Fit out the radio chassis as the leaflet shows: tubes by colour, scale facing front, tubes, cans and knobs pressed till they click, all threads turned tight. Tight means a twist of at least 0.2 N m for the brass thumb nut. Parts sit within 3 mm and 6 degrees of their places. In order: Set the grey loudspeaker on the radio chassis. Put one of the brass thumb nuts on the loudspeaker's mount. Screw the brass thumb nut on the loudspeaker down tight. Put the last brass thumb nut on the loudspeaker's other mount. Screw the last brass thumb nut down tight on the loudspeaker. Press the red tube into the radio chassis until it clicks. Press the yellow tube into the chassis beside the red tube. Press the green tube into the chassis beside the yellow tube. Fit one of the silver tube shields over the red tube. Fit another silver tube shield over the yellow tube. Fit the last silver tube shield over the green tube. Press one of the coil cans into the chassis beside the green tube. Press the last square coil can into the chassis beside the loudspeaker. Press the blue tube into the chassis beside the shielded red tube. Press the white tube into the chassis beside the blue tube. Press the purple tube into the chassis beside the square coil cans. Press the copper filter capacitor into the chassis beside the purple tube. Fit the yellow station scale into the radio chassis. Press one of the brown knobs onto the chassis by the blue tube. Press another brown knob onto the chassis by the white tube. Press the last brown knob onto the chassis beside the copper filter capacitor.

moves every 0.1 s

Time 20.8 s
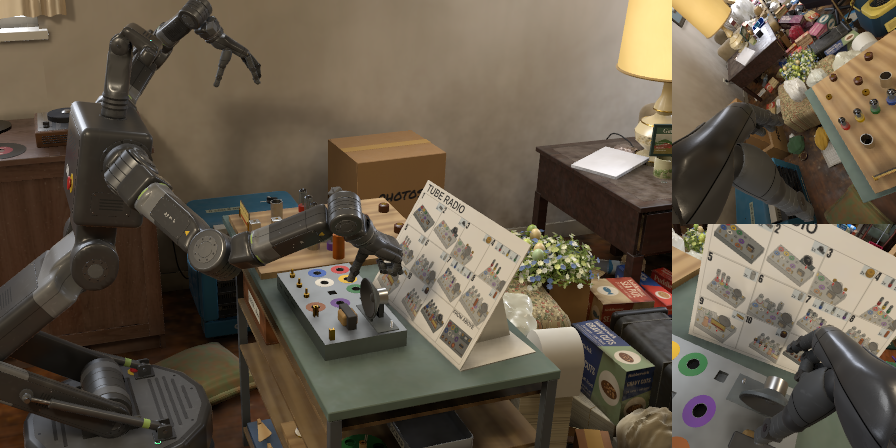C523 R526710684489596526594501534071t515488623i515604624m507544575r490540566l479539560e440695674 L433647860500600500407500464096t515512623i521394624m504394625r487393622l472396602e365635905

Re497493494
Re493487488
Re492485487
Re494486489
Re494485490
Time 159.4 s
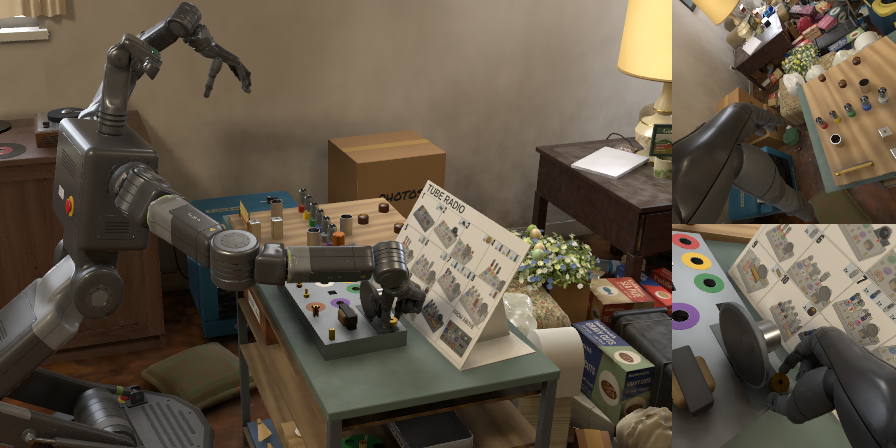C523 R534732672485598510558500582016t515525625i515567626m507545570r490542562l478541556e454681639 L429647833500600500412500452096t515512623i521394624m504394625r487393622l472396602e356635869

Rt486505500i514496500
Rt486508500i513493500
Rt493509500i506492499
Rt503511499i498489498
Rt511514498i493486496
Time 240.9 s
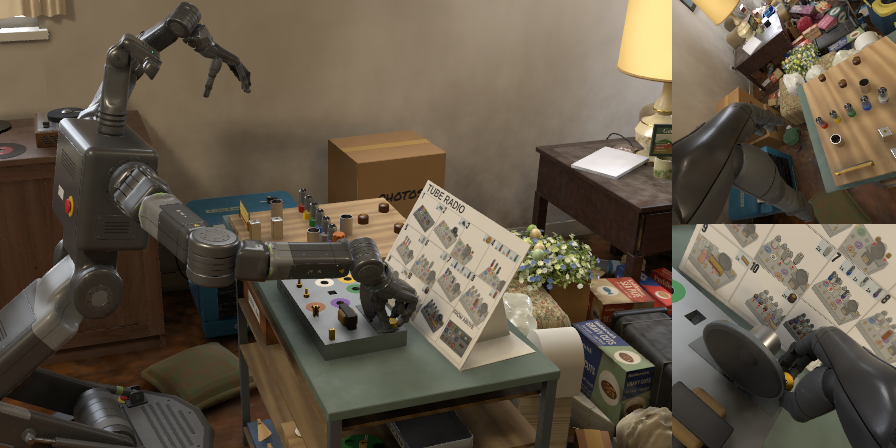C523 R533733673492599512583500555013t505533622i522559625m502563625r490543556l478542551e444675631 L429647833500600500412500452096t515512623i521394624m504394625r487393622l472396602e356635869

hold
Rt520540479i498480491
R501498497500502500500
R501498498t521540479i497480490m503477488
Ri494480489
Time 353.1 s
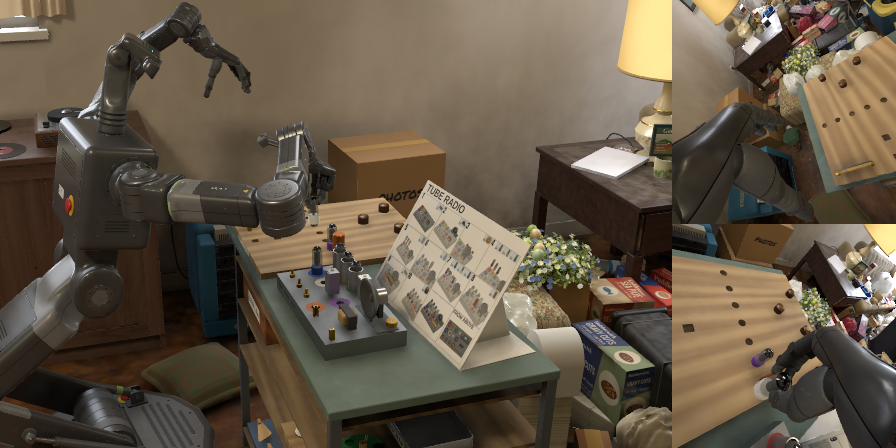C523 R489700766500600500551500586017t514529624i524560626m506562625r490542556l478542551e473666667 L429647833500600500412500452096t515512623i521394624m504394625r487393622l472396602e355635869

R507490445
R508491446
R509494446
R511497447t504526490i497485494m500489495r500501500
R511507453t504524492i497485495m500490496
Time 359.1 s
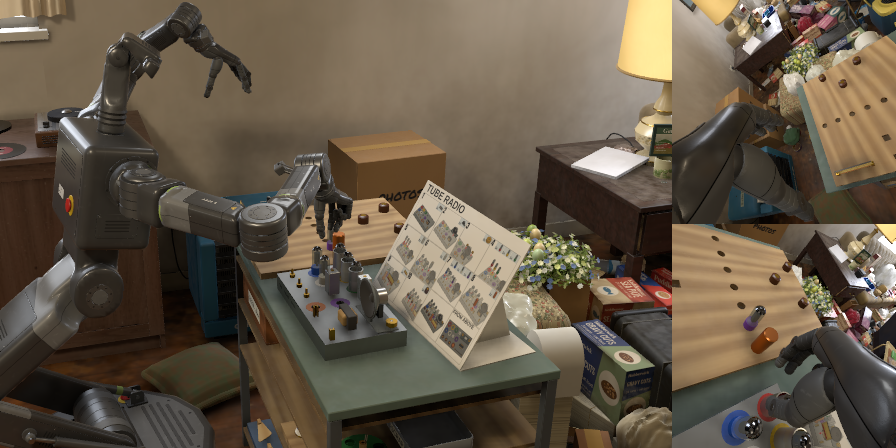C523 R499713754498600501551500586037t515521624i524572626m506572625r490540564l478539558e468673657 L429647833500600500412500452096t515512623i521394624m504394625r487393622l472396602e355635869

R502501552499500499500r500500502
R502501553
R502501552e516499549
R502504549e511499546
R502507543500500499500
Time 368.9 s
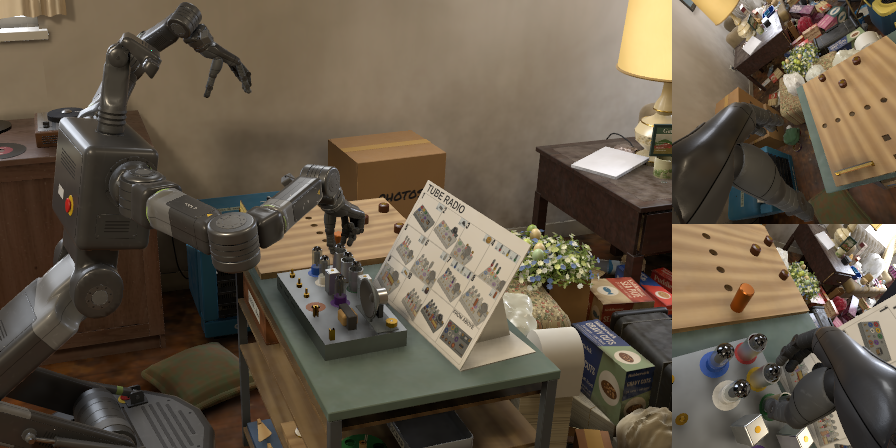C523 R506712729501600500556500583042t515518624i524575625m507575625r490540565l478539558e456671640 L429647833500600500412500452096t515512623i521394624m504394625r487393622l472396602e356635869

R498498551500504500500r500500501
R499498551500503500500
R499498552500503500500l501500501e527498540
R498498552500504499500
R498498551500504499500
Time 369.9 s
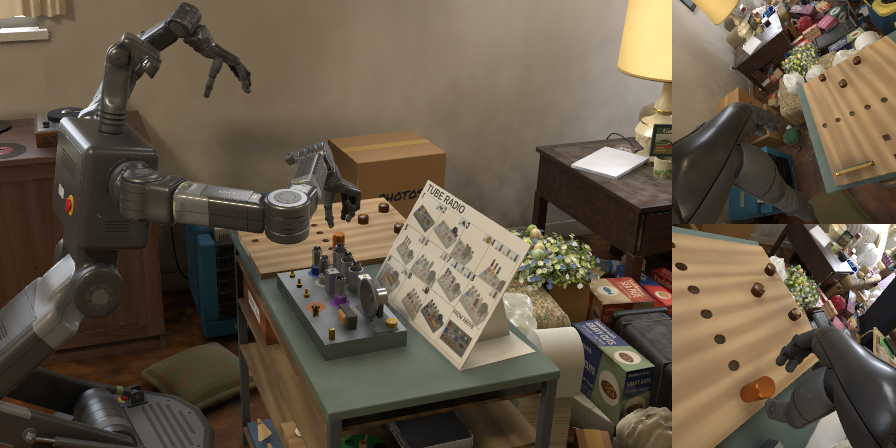C523 R505716775500600499565500576042t515518624i524575625m507575625r490540566l479539560e477675679 L429647834500600500412500452096t515512623i521394624m504394625r487393622l472396602e355635869

R499511499500500500500
hold
hold
R500508500e500501499
R500517499t500503500i500498500m500498500e499505499
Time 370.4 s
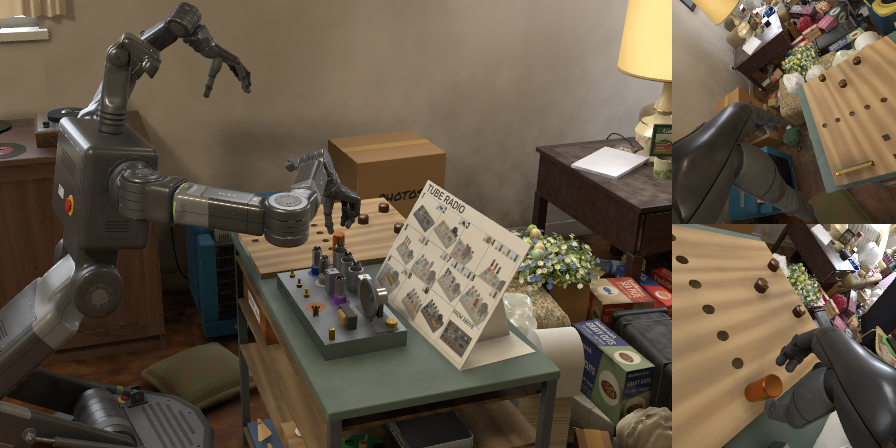C523 R505722776500600499565500576042t515518624i524575625m507575625r490540566l479539560e477676679 L429647833500600500412500452096t515512623i521394624m504394625r487393622l472396602e355635869

R500520499501500500500t500505500i500496500m500495500e499508499
R499517499t500505500
R499511499t500505500i500496500m500495500
Rt500504500i500496500m500495500
Rt500504500i500496500m500495500
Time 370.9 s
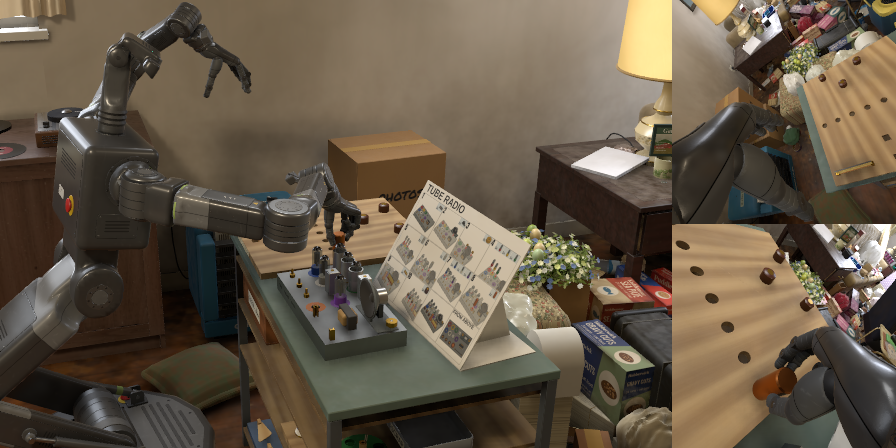C523 R505730776500600500565500576030t516524625i524569625m507568625r490540566l479539560e477679679 L429647833500600500412500452096t515512623i521394624m504394625r487393622l472396602e355635869

Rt499500500i500496500m500495500
Ri500496500m500501500
Ri500496501
Rt500503499i500501500m500498499
Rt501513497i499496498m500493498r500500498l500500499
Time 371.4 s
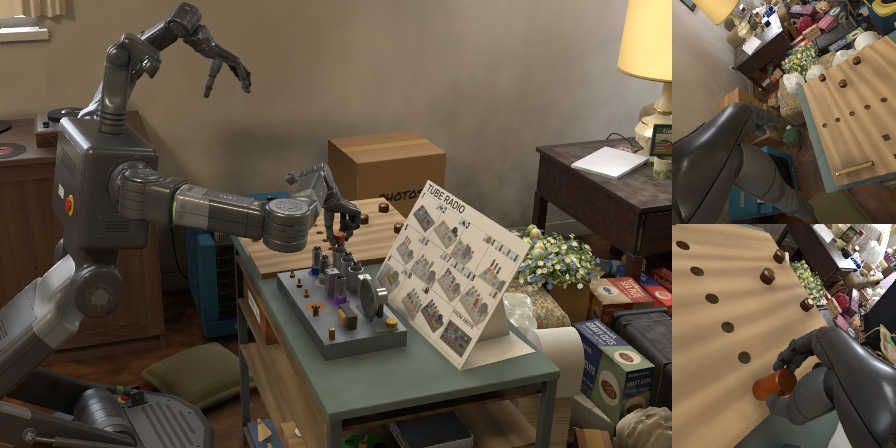C523 R505730776500600500565500576028t515523625i524566626m507567625r490540566l479539560e477679679 L429647833500600500412500452096t515512623i521394624m504394625r487393622l472396602e355635869

R499498499t502515497i499495498m499492498r500500497l500500497
R499489499t502517496i499493498m499492497l501500497
R499477499t502519495i498492498m499490497r500500497
R499462499t501519494i498490497m500489496r500500497l501501497
R498454495t501520494
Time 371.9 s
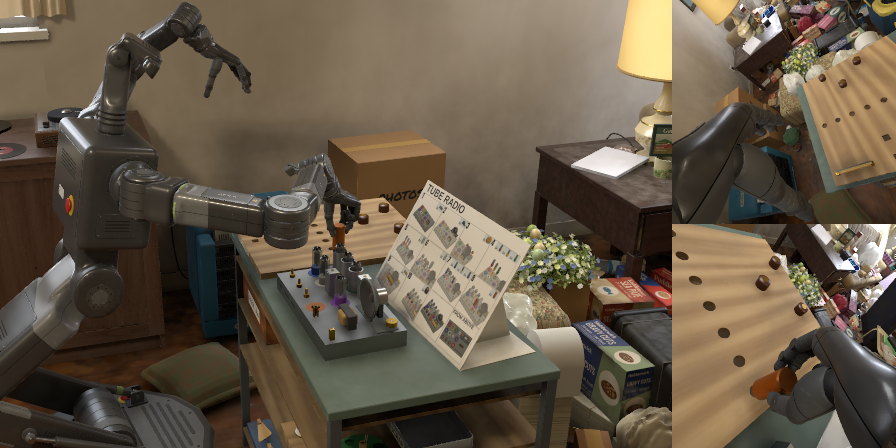C523 R505724775500600500565500576025t516526624i524566625m506566625r490540562l479539557e477676678 L429647833500600500412500452096t515512623i521394624m504394625r487393622l472396602e355635869

R492454483500499500500t501523493i499489497m500488495r500500497l500500498
R487461470499498500500t502526491i498487496m500486494l500500498e492482473
R484470460500497500500t502527491r500501497l500500498e487486463
R483476454500497500500l500501498
R484482451500497501500r500501498
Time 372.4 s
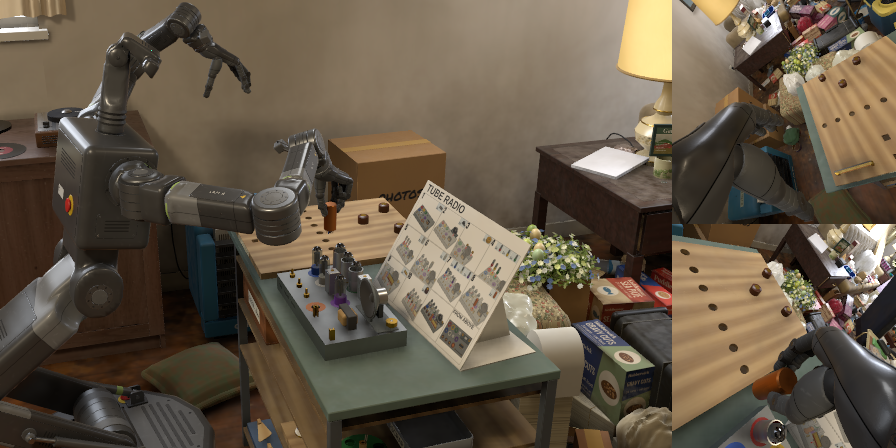C523 R499702759501600500562499578024t515526624i524565625m507566625r490541558l479540552e472668663 L429647833500600500412500452096t515512623i521394624m504394625r487393622l472396602e355635869

R486485450500497501500
R487490448499497500500r499501499l500501499
R488494447499496500500
R490499447500496501500
R493503446500497501500r500501499
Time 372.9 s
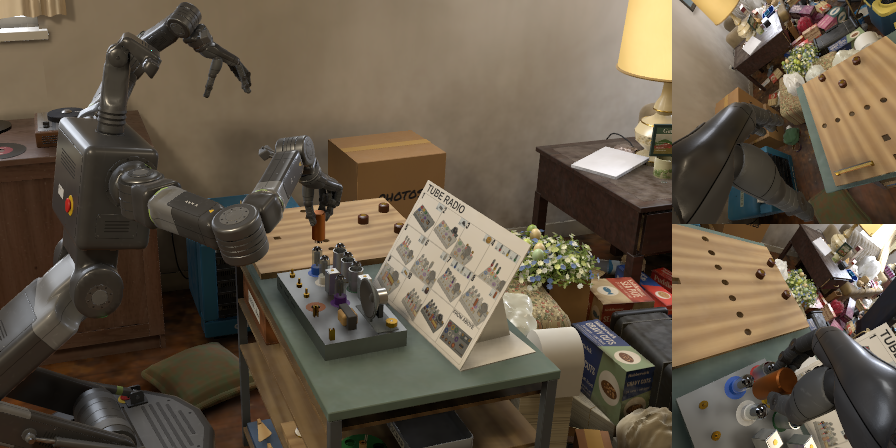C523 R492698731501600500557499582024t515526624i524565625m507566625r490542557l478542551e454669639 L429647833500600500412500452096t515512623i521394624m504394625r487393622l472396602e355635869

R495507447500497500500
R497511448499497500500
R498515450499497501500
R500519453500497501500
R501526460500497500500e468501485
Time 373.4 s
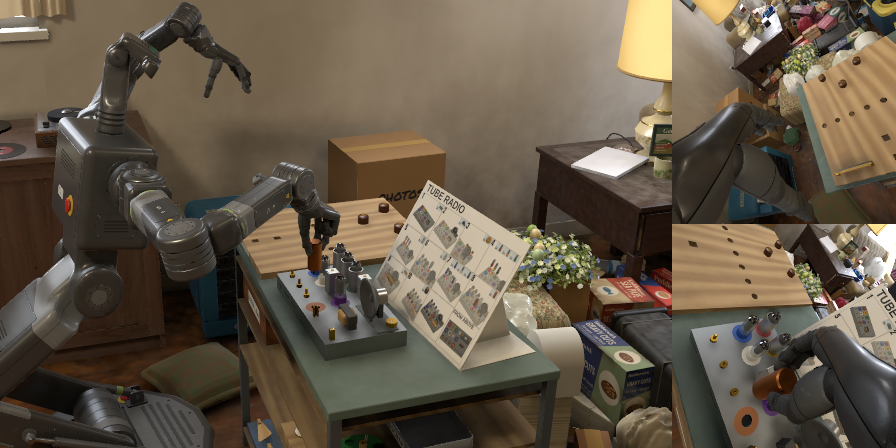C523 R491705704500600500552500585024t515526624i524565625m507566625r490543556l478542551e431668623 L429647833500600500412500452096t515512623i521394624m504394625r487393622l472396602e356635869

R501532470
R501529485
R500522495
R499511500
R499503501
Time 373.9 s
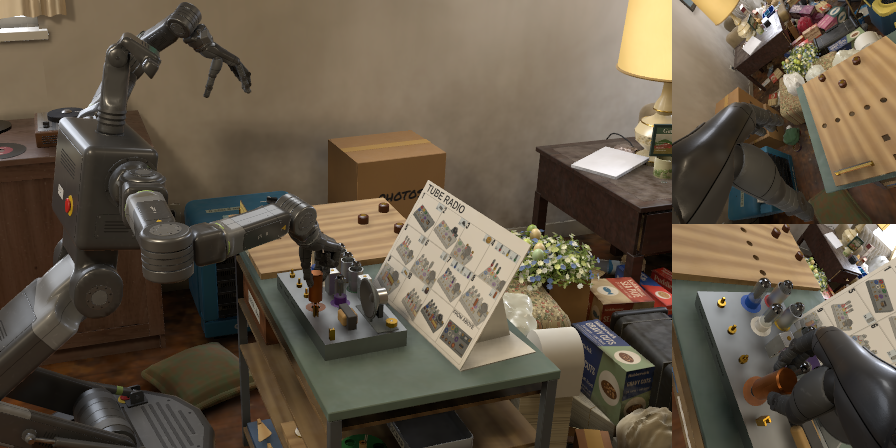C523 R492719695500600500551500586024t515526624i524565625m507566625r490543556l478542551e425668621 L429647833500600500412500452096t515512623i521394624m504394625r487393622l472396602e356635869

hold
hold
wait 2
R499498502
Rt501527491
hold
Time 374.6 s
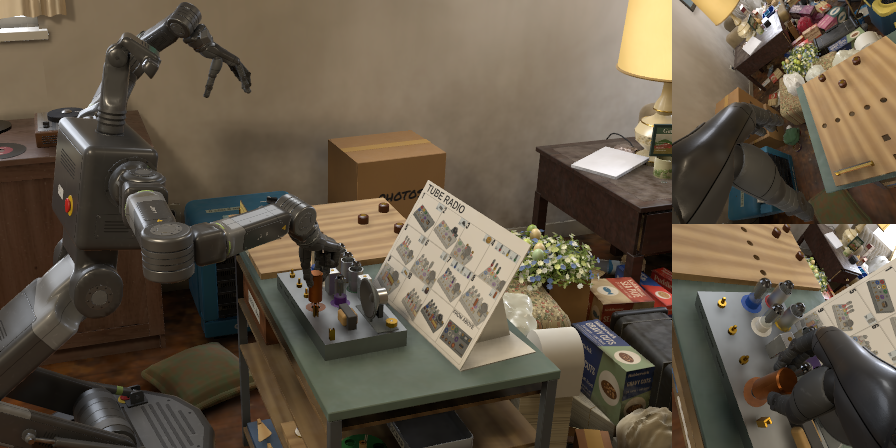C523 R492719696500600500551500586024t515526624i524565625m507566625r490543556l478542551e425668621 L429647833500600500412500452096t515512623i521394624m504394625r487393622l472396602e356635869

hold
R499499501
R499500501499500498500
R499501500
R499502500
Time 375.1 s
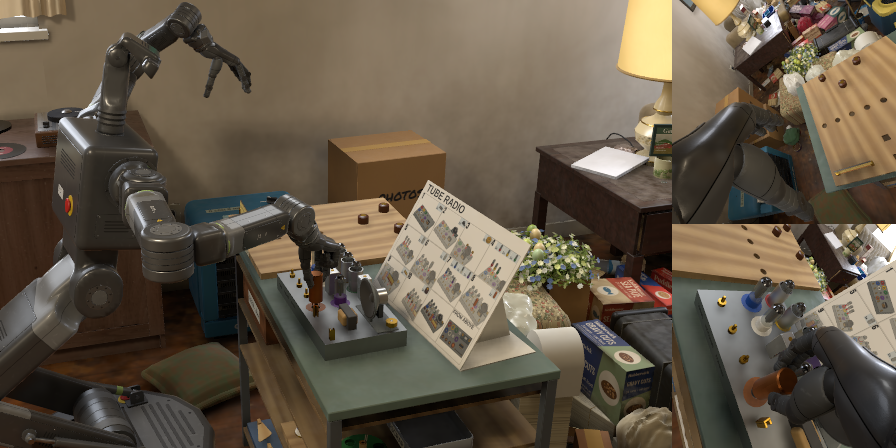C523 R492719696502600499551500586024t515526624i524565625m507566625r490543556l478542551e425668621 L429647833500600500412500452096t515512623i521394624m504394625r487393622l472396602e356635869

R499503500
R499504501
R499504500
R499504500
R499504500
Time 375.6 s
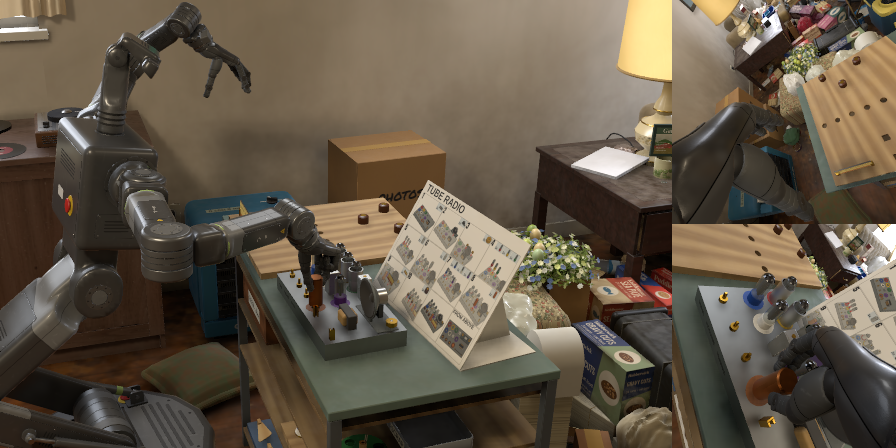C523 R492722696502600499551500586024t514526624i524565625m507566625r490543556l478542551e425668621 L429647833500600500412500452096t515512623i521394624m504394625r487393622l472396602e356635869

R499506501
R499507501
R499507500
R499509500
R500510500
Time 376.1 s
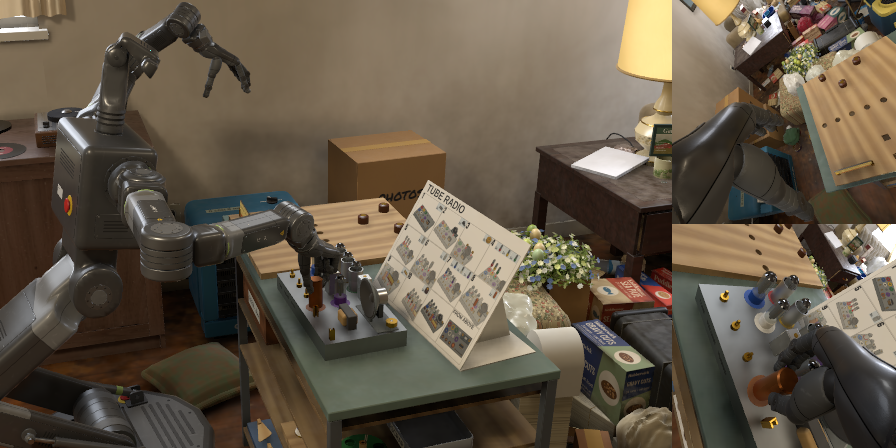C523 R492723696503600499551499586024t514526624i524565625m507565625r490543556l478542551e425668621 L429647833500600500412500452096t515512623i521394624m504394625r487393622l472396602e356635869

R500512500
R499511500
R499511500t504528490
R501500500500500500500
R500499500
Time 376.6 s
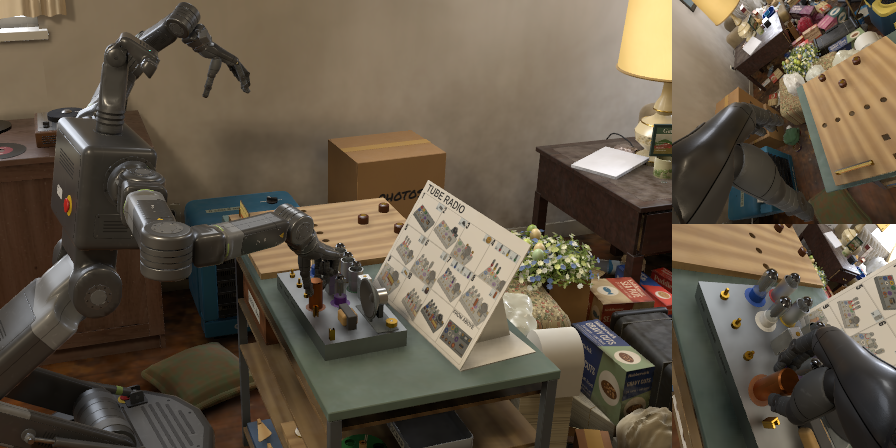C523 R492724696503600499551499586024t514525624i523564625m507565624r490543556l478542551e425668621 L429647833500600500412500452096t515512623i521394624m504394625r487393622l472396602e356635869

hold
hold
hold
hold
R499501500499499501500t502524492i499490497m499489496
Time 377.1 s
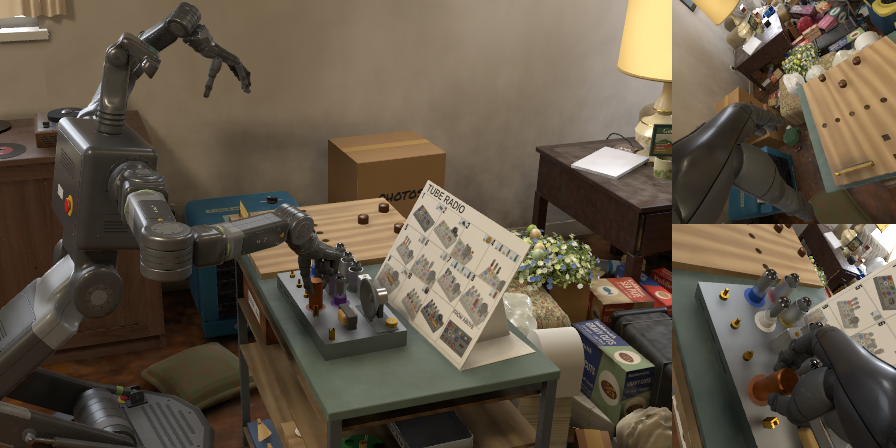C523 R492724696503600500551499586024t515526624i523564625m507565624r490543556l478542551e425668621 L429647833500600500412500452096t515512623i521394624m504394625r487393622l472396602e356635869

R499502500t501510498i499496499m500495499
Rt500499500i500501500m501500500
R499500500t500499500m500501500
R499491500t500499500i500502500m500502500
R498480502500501500500i500501500
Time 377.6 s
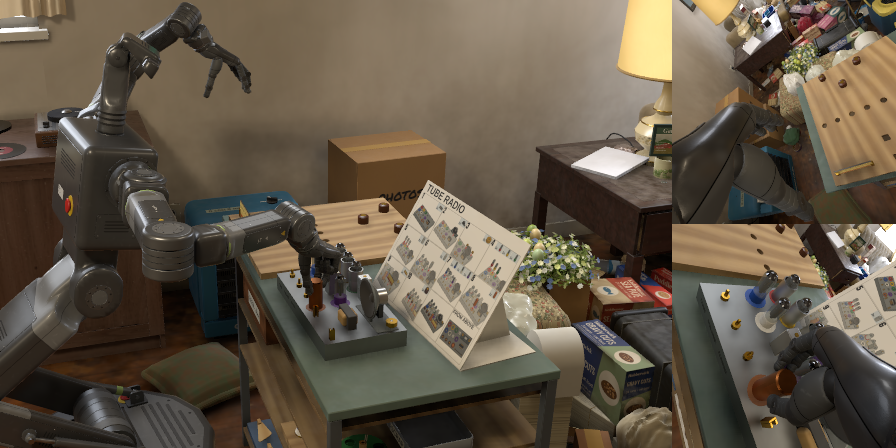C523 R492722696502600499551500586029t514523624i524566625m507567625r490543556l478542551e425668621 L429647833500600500412500452096t515512623i521394624m504394625r487393622l472396602e356635869

R496467509500502500500t500498500i500503500m500502500
R492463520500503500500t500496500i500505500m500504500r500500503l500499503
R486476534500505500500t501498500m500504500r500499504
R481493545500506500500r500497504l501498506
R479501550500507501500t500501500i500502500r500498505
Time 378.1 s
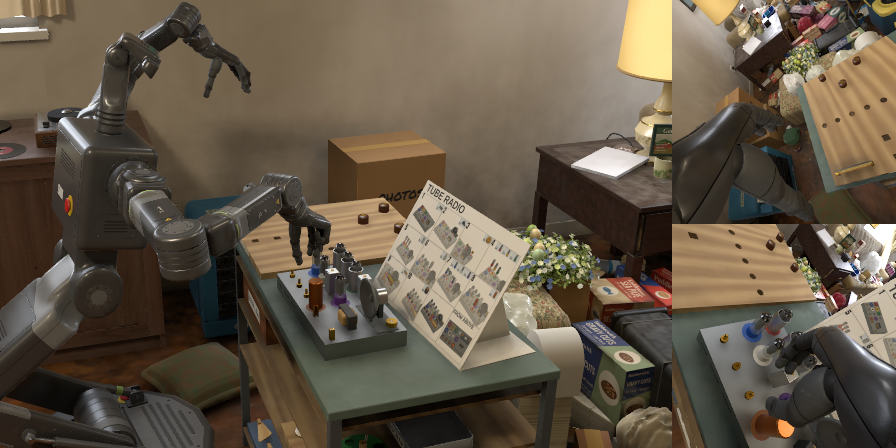C523 R485711712502600499558500582036t515520624i524571625m507572625r490540561l479540556e432668624 L429647833500600500412500452096t515512623i521394624m504394625r487393622l472396602e356635869

R479502551500508500500t500501500r500499505l500500503
R479503550500508500500r500501503l500500502
R479502551501508500500r500500502l500500502
R479502550501508501500r500500502e548504542
R478503550500508501500
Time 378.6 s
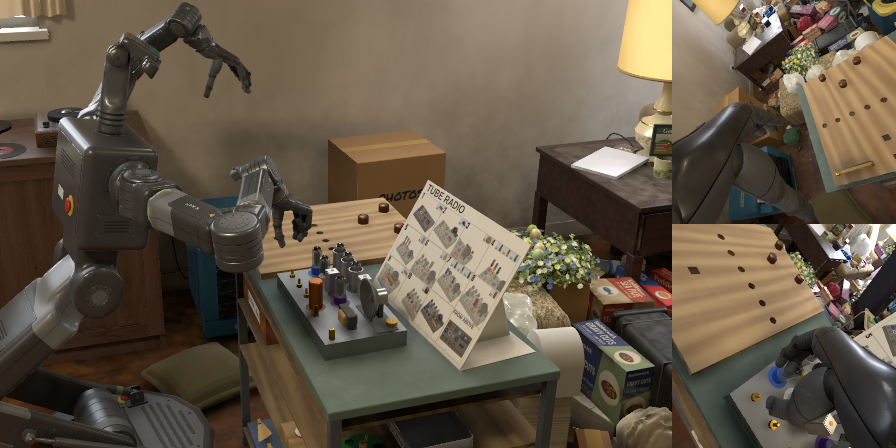C523 R475713739501600499569500572036t515521624i524572625m507572625r490540566l478539559e455672640 L429647833500600500412500452096t515512623i521394624m504394625r487393622l472396602e356635869

R479502551500508500500
R478502551500507500500
R478502550500507500500
R479502549500508500500e527502572
R479502549501508500500e519500573
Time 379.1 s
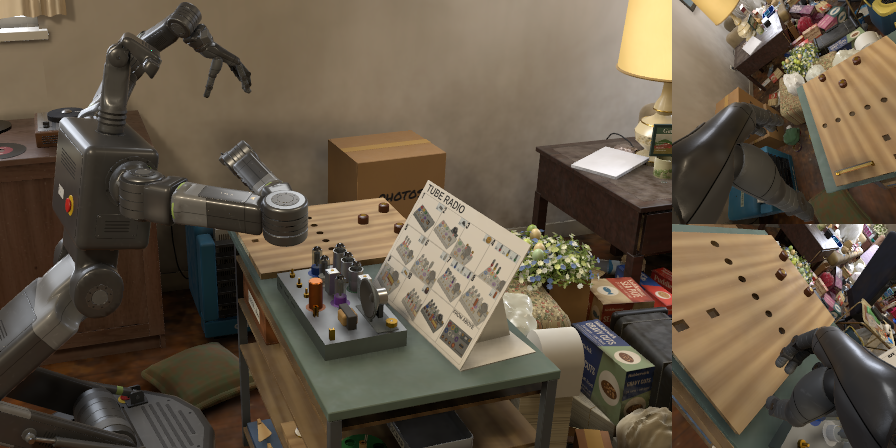C523 R464715766500600499579501562036t515521624i524572625m507572625r490540566l478539559e476674676 L429647833500600500412500452096t515512623i521394624m504394625r487393622l472396602e356635869

R478502550501508500500e512501574
R478503550500507500500e505503573
R479502550500507500500e498502569
R479502549500508500500e492502566
R479502549501508500500e487499562
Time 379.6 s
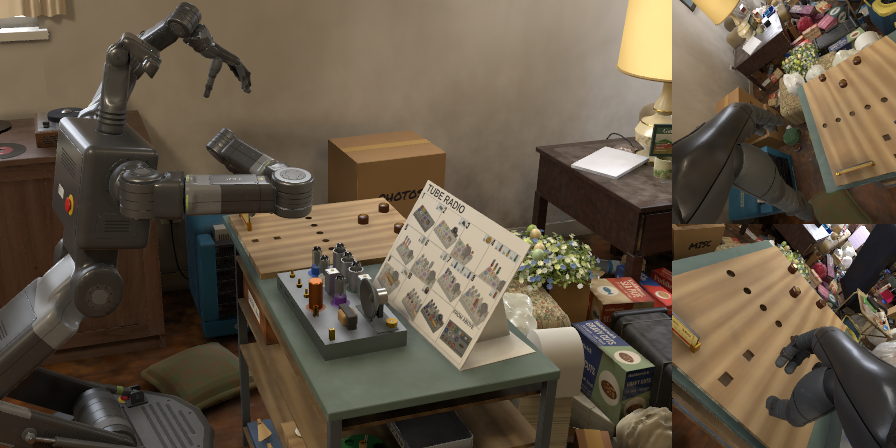C523 R453716794500600498587501550036t515521624i524572625m507572625r490540566l478539559e478675714 L429647834500600500412500452096t515512623i521394624m504394625r487393622l472396602e355635869

R478503549501507500500e483489559
R479502548501507500500e479488555
R480502548501507500500e474495553
R480502548501507500500e471492549
R480505546501507500500e469489545
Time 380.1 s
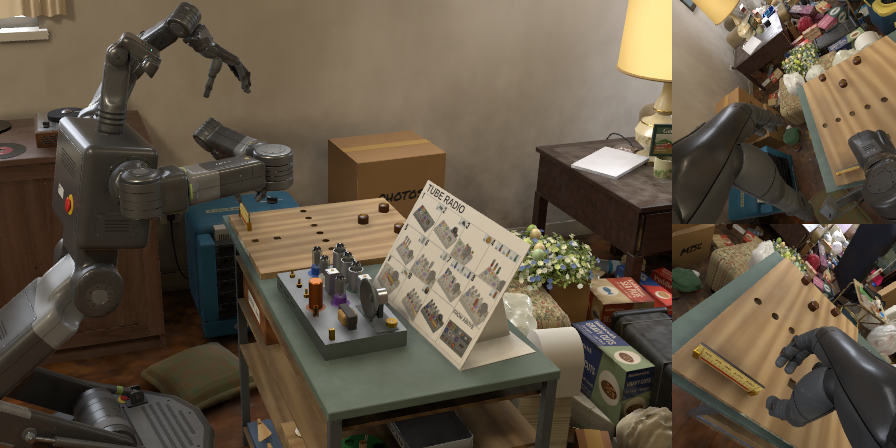C523 R443718818499600499592501539036t515521624i524572625m507572625r490540566l478539559e466670744 L429647834500600500412500452096t515512623i521394624m504394625r487393622l472396602e355635869

R482508541501507500500e469496539
R489513526e479507525
R495516511501502500500e490516511
R499512502e497514503
Re499506500
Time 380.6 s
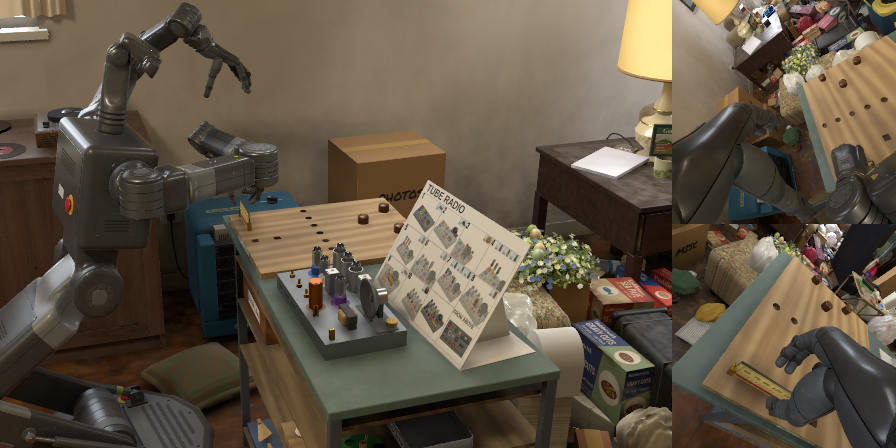C523 R437725831499600499595501532036t515521624i524572625m507572625r490540566l478539559e456673756 L429647834500600500412500452096t515512623i521394624m504394625r487393622l472396602e356635869

hold
hold
hold
hold
R501499497
R501499497
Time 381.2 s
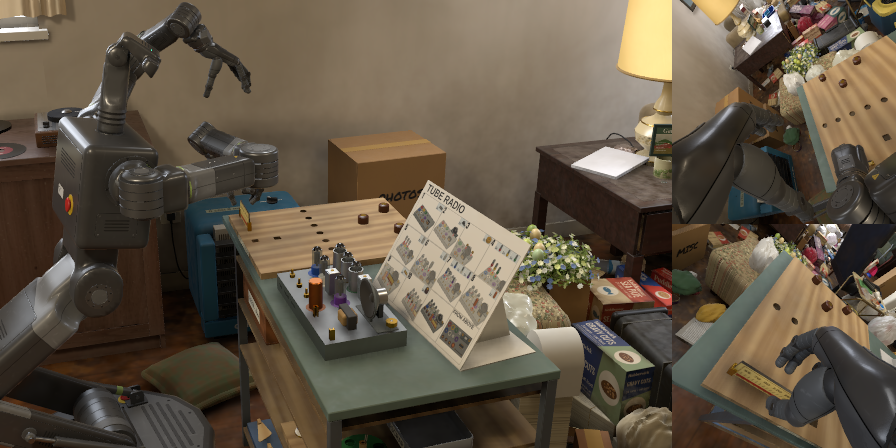C523 R437725831499600500595501532036t515521624i524572625m507572625r490540566l478539559e456673755 L429647834500600500412500452096t515512623i521394624m504394625r487393622l472396602e356635869

hold
hold
R502505499t500505500i500497500m500496500
R503511499500501499500
R502514499t500505500i500497500m500496500
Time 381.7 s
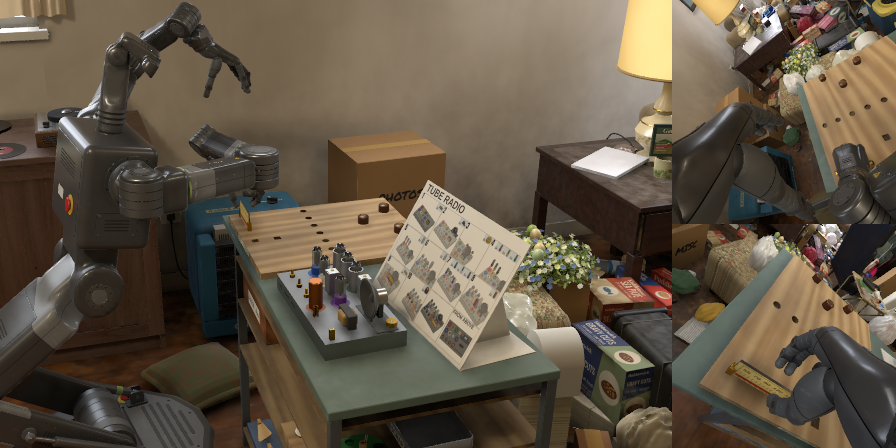C523 R438727830499600499595501532032t515524624i524571625m507570625r490540566l478539559e456675755 L429647834500600500412500452096t515512623i521394624m504394625r487393622l472396602e356635869

R500512499t500504500i500497500m500496500
R500507499t500504500i500497500m500496500
Rt500504500i500497500m500496500
Rt500504500i500497500m500496500
Rt500504500i500497500m500496500
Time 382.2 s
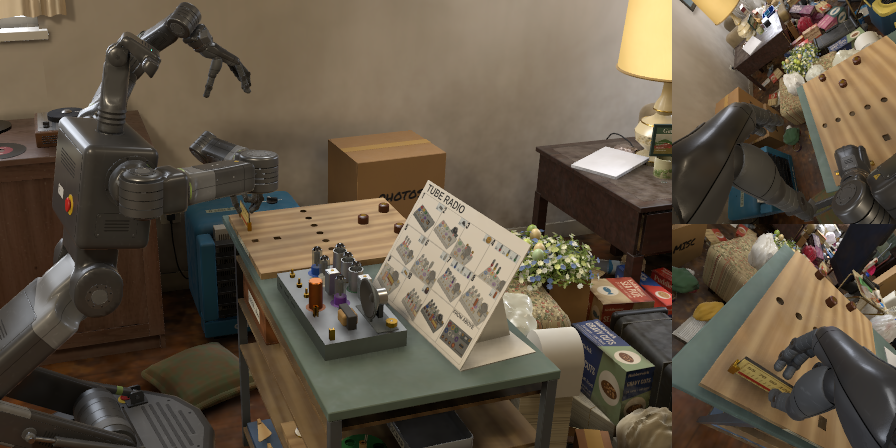C523 R439731831500600499595500531019t515531624i524566625m507563625r490540566l478539559e456677755 L429647834500600500412500452096t515512623i521394624m504394625r487393622l472396602e356635869

Rt500504500i500497500m500496500
Rt500504500i500497500m500496500
Rt500504500i500497500m500496500
Rt500504500i500497500m500495500
Rt500504500i500497500m500495500
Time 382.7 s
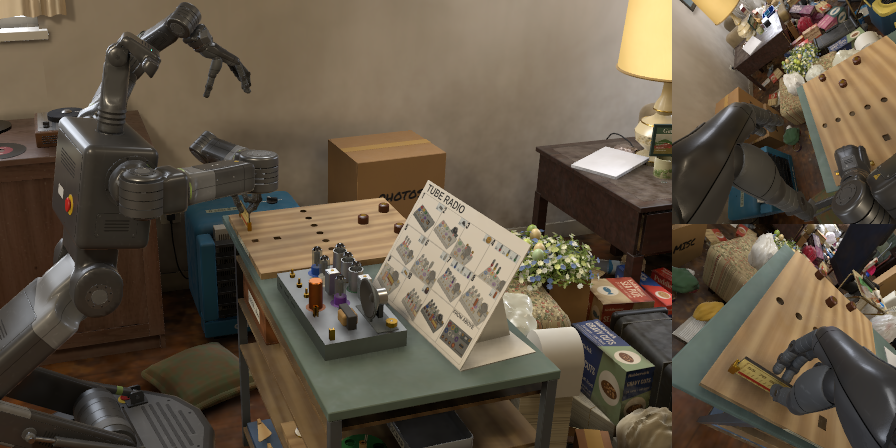C523 R439731831500600499595500531008t515536624i524562625m507557625r490540566l478539559e456677755 L429647834500600500412500452096t515512623i521394624m504394625r487393622l472396602e356635869

Rt499504500i500496500m500495500
Rt499500500m499500500
Ri500496501
Ri500496500
Ri500495500
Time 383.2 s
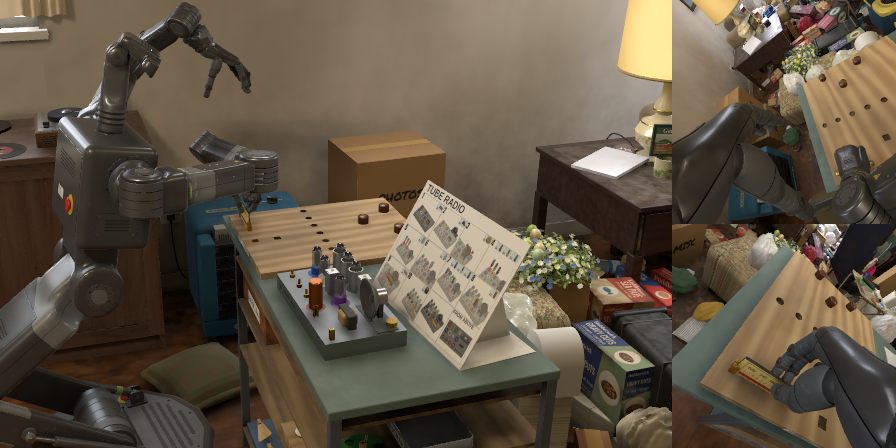C523 R439731831500600500595500531004t515537625i524557626m506555626r490540566l478539559e456677755 L429647834500600500412500452096t515512623i521394624m504394625r487393622l472396602e356635869

Rt501506498i499497499m500498499
Rt502517494i498494497m500493496r500500498l501500498
Rt503526489i497489495m500489494r500500497
Rt503527487i497487494m499487493r500500497l501500497
Rt503526488r500500497e499513500
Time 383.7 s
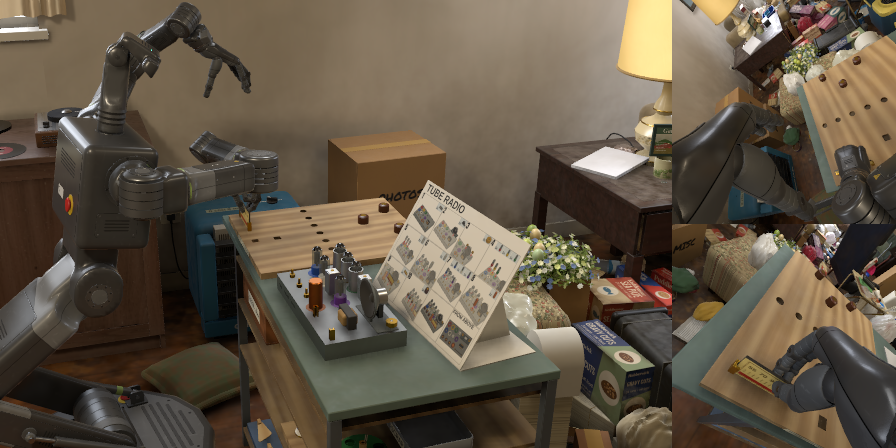C523 R439731831500600499595500531000t515541624i523554625m507554625r490540564l479540558e456677755 L429647834500600500412500452096t515512623i521394624m504394625r487393622l472396602e356635869

Rr500500497l500500498e497526499
Rr500500497l500500498e495533498
Rr500500497l500500498e492532498
Re490531499
Rr500501497l500501498e492522500
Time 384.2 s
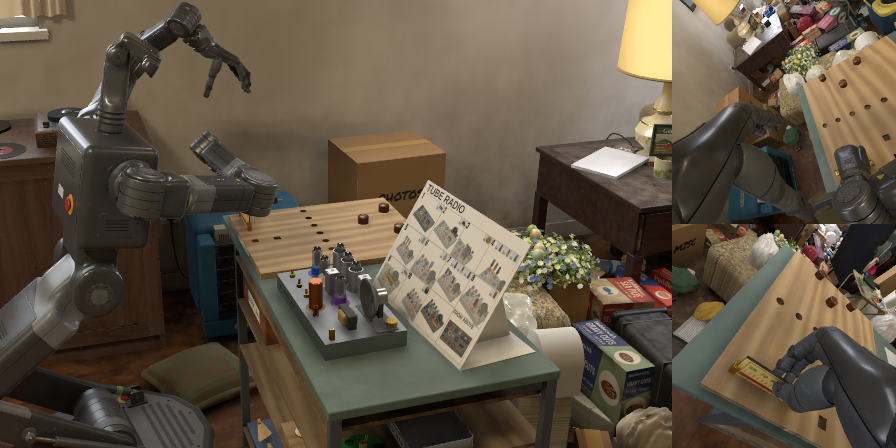C523 R439731831500600499595500531000t514541624i523554625m504554625r490540560l479540554e453692754 L429647834500600500412500452096t515512623i521394624m504394625r487393622l472396602e356634869

hold
hold
Rt503525488r500501499l500501498
hold
hold
R500492499r499501499e501493502 L505499504
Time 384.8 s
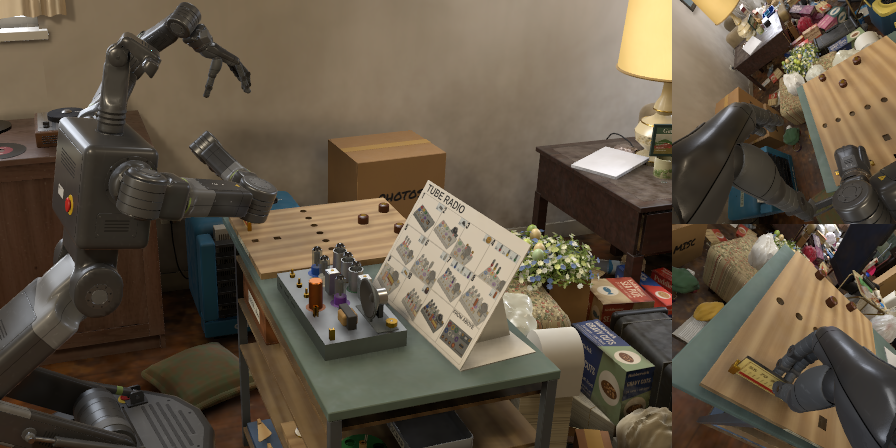C523 R439731831500600500595500531000t514541624i523554625m504554625r490541557l478541551e452695754 L429647834500600500412500452096t515512623i521394624m504394625r487393622l472396602e356635869

R500481498e504481503 L512499512
R501467496e509465503 L520501521
R503456493e512452500 L526504529
R509460481e519451489 L529509533500499500500
R516472465e528456472 L528512533
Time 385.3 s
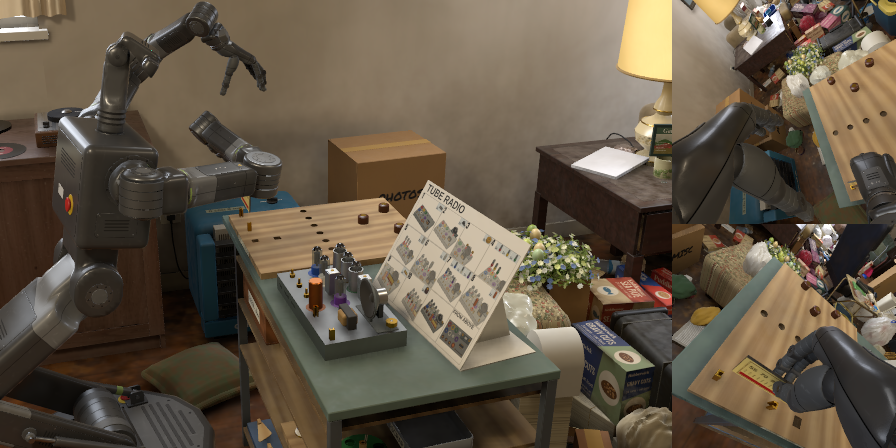C523 R440717829500600500595500531000t514541624i523554625m504554625r490542556l478542551e459676752 L439648845499600499412499452096t515512623i521394624m504394625r487393622l472396602e359638870

R522485454e531461460 L525515530501498500500
R524492450e528462455 L521515525
R523495449e525472452 L517518523501498499500
R522496449e522489451 L515520522
R522495450e519497449 L514521521500498499500
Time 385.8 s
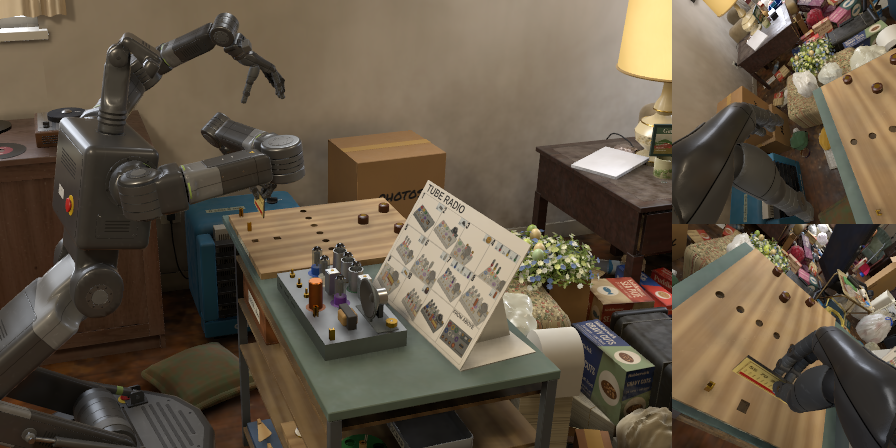C523 R452711804500600500595500531000t514541624i523554625m504554625r490542556l478542551e473660728 L451658860499600500414499450096t515512623i521394624m504394625r487393622l472396602e362643872

R522496449e516499446 L513524520500498500500
R522496448e512499444 L512526518500498500500
R521496449t502524489r500501500e508501443 L511526517501497499500
R520496449e504502440 L511526517501497499500
R520495449500499500500e498502438 L511526518
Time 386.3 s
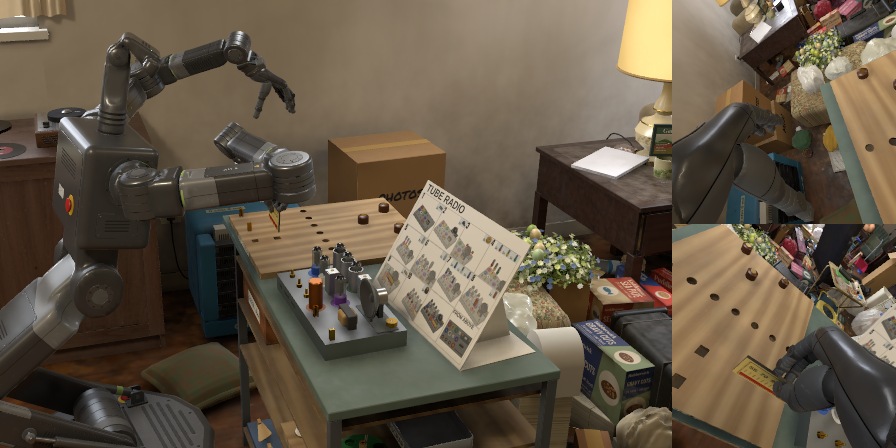C523 R464709774500600500595500531000t514541624i523554625m504554625r490543556l478542551e479660697 L458673872500600500416500446096t515512623i521394624m504394625r487393622l472396602e364650873

R519495448e493503434 L511526518500498500500
R519496448e487504435 L510526518500497500500
R518496449e481504437 L511526517
R518496449e475509437 L511526517501498499500
R517495448e469512438 L510527518501497499500
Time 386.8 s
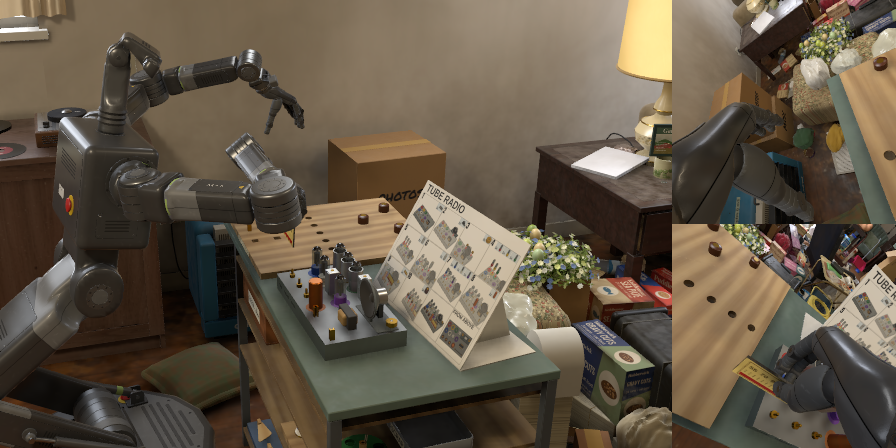C523 R474707750500600500595500532000t514541624i523554625m504554625r490543556l478542551e471663662 L464687881499600500418499443096t515512623i521394624m504394625r487393622l472396602e367656874

R517496447e463511440 L510527518500497500500
R516496448e458507445 L509523516500498500500
R517495448 L508519513
R515495449 L504511508500499499500
R514496448 L501504504
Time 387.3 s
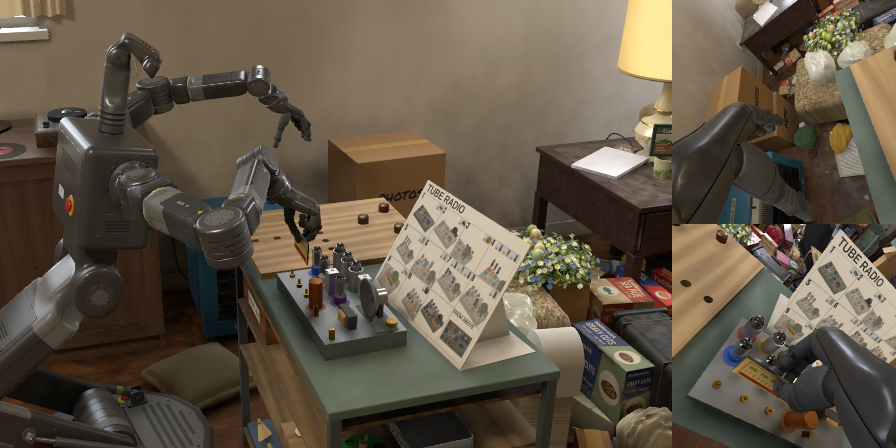C523 R484705719500600500595500532000t514541624i523554625m504554625r490543556l478542551e447668633 L470700890500600499420499440096t515512623i521394624m504394625r487393622l472396602e371661873

R514496447
R514496447
R513495448 L499499499
R513495448
R512496448500499500500e464508488
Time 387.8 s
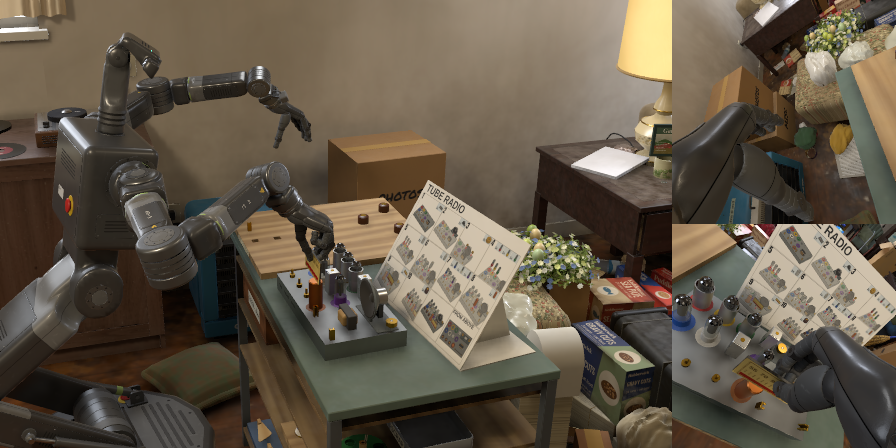C523 R492703690500600500595500532000t514541624i523554625m504554625r490543556l478542551e423671620 L470700890500600500420500440096t515512623i521394624m504394625r487393622l472396602e371661873

R512497447e470509492
R509510459
R505529474
R501534487
R499527496
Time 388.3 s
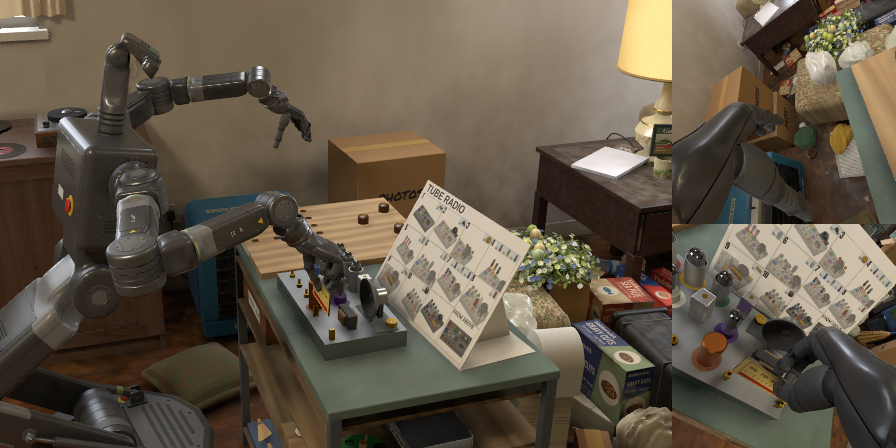C523 R496713672499600501594500533000t514541624i523554625m504554625r490543556l478542551e410673617 L470700890500600500420500440096t515512623i521394624m504394625r487393622l472396602e371661873

R499515500
R499505501
hold
hold
hold
hold
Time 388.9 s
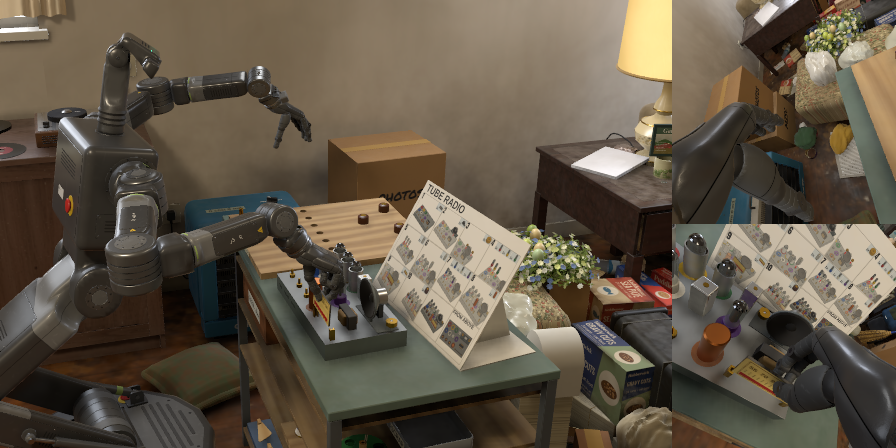C523 R496717671500600500594500533000t514541624i523554625m504554625r490543556l478542551e410673617 L470700890500600500420500440096t515512623i521394624m504394625r487393622l472396602e371661873

R498498501t501524489i498486494m501487493 L498499501
R497498502
L498499501
Ri497489495
hold
